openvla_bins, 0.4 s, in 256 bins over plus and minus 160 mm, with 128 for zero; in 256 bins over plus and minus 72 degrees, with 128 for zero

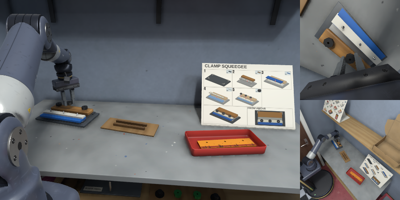R -403 11 965, -1 92 38, -70 26 -66, 29. Base. Camera 458, 1 -92 -38

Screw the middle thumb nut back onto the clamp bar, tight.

124 133 116 128 54 97 56 128 128 128
